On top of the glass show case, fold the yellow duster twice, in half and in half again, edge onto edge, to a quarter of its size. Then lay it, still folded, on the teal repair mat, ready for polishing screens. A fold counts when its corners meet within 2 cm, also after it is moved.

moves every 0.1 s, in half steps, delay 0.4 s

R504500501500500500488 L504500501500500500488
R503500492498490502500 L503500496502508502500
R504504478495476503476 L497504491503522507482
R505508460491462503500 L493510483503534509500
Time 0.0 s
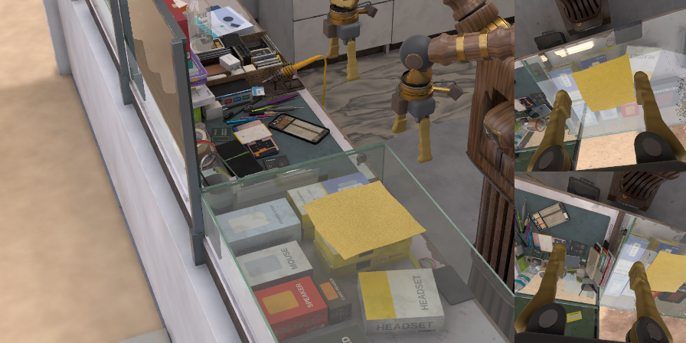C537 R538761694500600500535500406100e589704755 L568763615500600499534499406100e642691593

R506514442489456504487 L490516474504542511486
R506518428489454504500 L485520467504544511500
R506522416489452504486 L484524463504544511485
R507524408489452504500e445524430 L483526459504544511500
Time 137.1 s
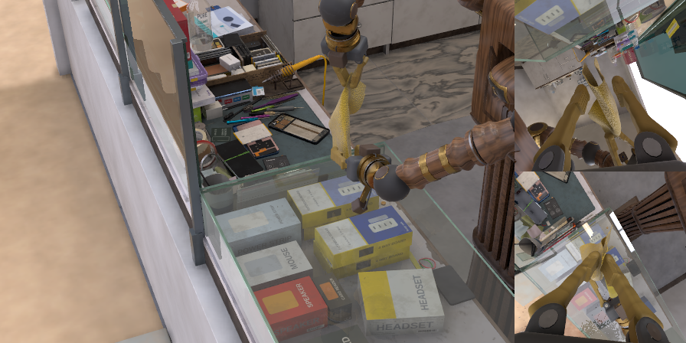C537 R538740643515595528588500453002e575689693 L534772625467531589406483471038e617710561

L504498503500500500492
L501500506500500500493
L501502508
L503500507500500500495
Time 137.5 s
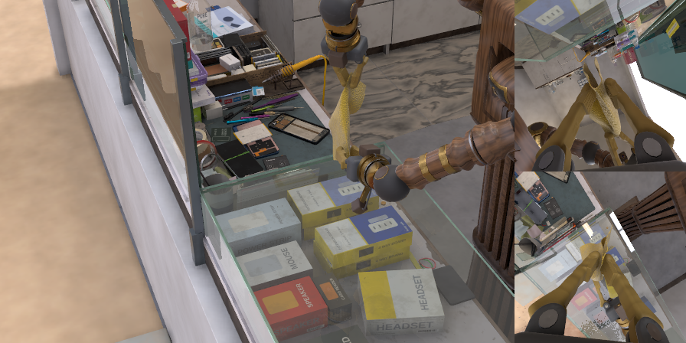C537 R538740643515595528588500453002e575689693 L534772624467531589406483471013e617710561

L503500505
hold
hold
hold
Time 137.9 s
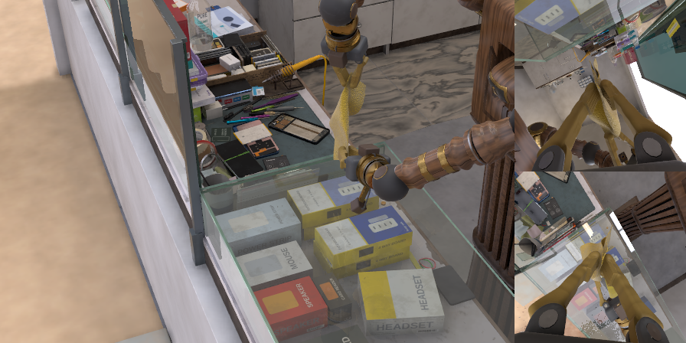C537 R538740643515595528588500453002e575688693 L534772625468531589406483472003e617710562

hold
hold
hold
hold
hold
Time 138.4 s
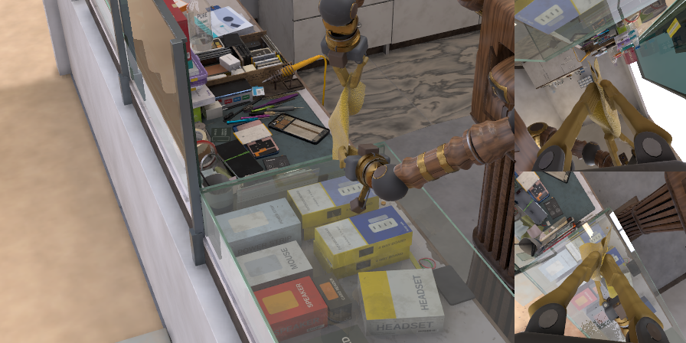C537 R538740643515595528588500453002e575689693 L534772625468531589406483472002e616711562

hold
hold
hold
hold
hold
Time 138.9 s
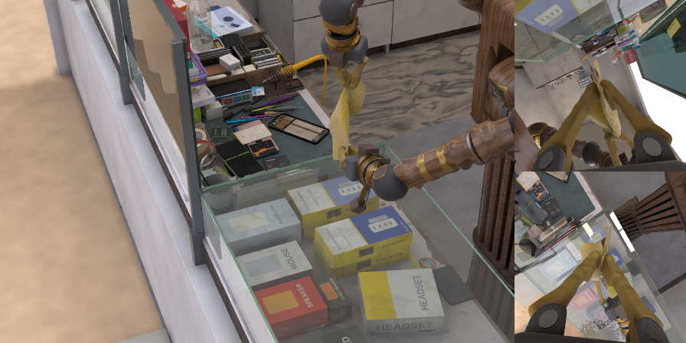C537 R538740643515595528588500453002e575689693 L534772625468531589406483472002e616711562

hold
hold
hold
hold
hold
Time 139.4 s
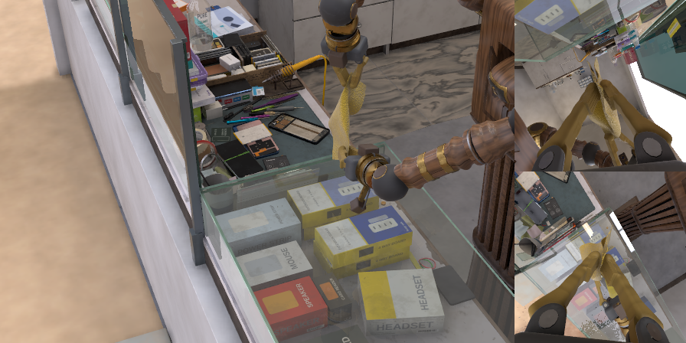C537 R538740643515595528588500453002e575689693 L534772625468531589406483472002e616711562

hold
hold
hold
hold
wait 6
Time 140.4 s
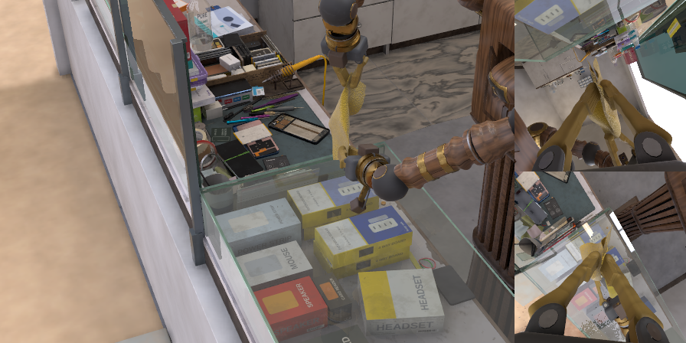C537 R538740643515595528588500453002e575689693 L534772625468531589406483472002e616711562

hold
hold
hold
hold
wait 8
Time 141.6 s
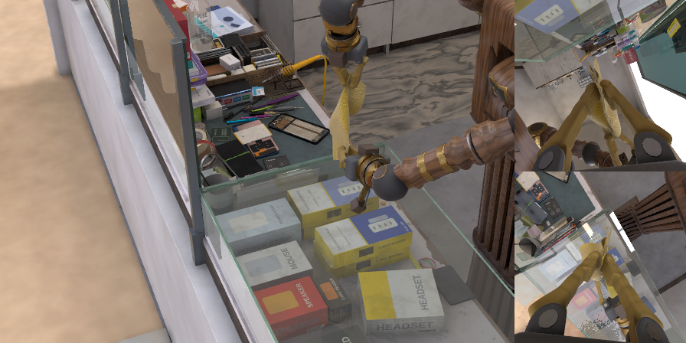C537 R538740643515595528588500453002e575689693 L534772625468531589406483472002e616711562

hold
hold
hold
hold
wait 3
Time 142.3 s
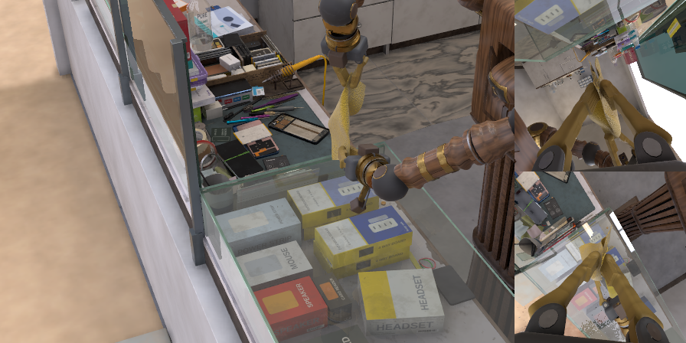C537 R538740643515595528588500453002e575689693 L534772625468531589406483472002e616711562

hold
hold
hold
hold
hold
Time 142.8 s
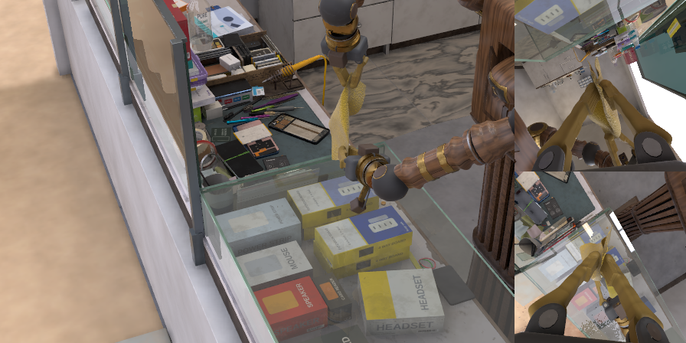C537 R538740643515595528588500453002e575689693 L534772625468531589406483472002e616711562

hold
hold
hold
hold
hold
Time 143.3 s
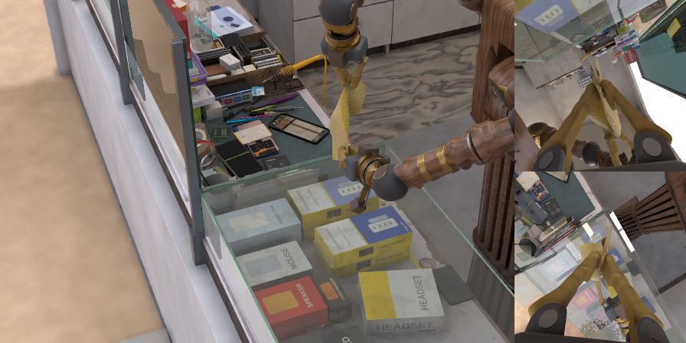C537 R538740643515595528588500453002e575689693 L534772625468531589406483472002e616711562

hold
hold
hold
hold
